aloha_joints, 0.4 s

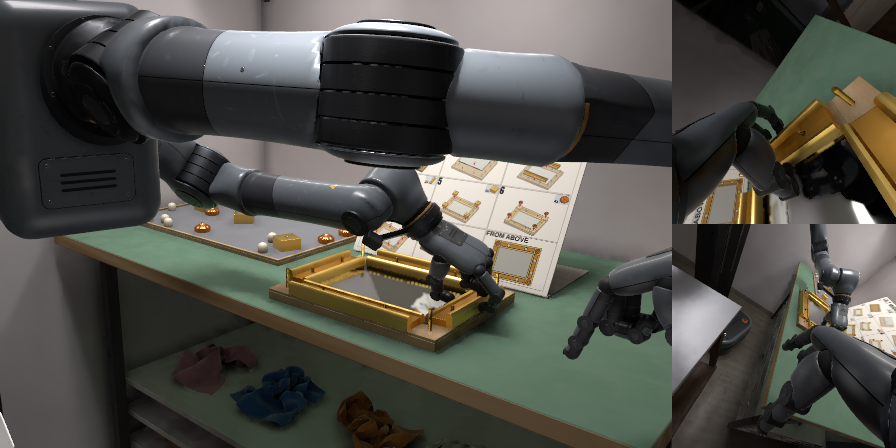R joints 33 87 -38 70 128 -94 -105, 456 -526 104, -1 1 -100, -10 100 1, 71, tips 17 -13 122, 29 105 124, 6 43 75, -13 40 67. L joints 50 9 -64 81 22 -54 11, 575 -183 26, 31 8 -95, -44 89 -7, 24, tips 17 -18 108, 26 -73 109, 6 -45 63, -14 -43 56. Torso joints 626. Base. Camera -112 -860 393, 53 81 -25, 84 -55 1
[0.865, 0.149, -1.122, 1.412, 0.390, -0.948, 0.200, 0.25, 0.017, -0.018, 0.108, 0.026, -0.073, 0.109, 0.006, -0.045, 0.063, -0.014, -0.043, 0.056, 0.581, 1.511, -0.663, 1.226, 2.234, -1.645, -1.824, 0.73, 0.017, -0.013, 0.122, 0.029, 0.105, 0.124, 0.006, 0.043, 0.075, -0.013, 0.040, 0.067, 0.626, 0.000, 0.000, 0.000]

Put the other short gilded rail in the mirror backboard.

[0.879, 0.158, -1.106, 1.442, 0.406, -0.979, 0.195, 0.29, 0.017, -0.016, 0.108, 0.026, -0.076, 0.109, 0.006, -0.045, 0.063, -0.013, -0.042, 0.057, 0.580, 1.512, -0.663, 1.227, 2.234, -1.645, -1.824, 0.73, 0.017, -0.013, 0.122, 0.029, 0.105, 0.124, 0.006, 0.043, 0.075, -0.013, 0.040, 0.067, 0.627, 0.000, 0.000, 0.000]
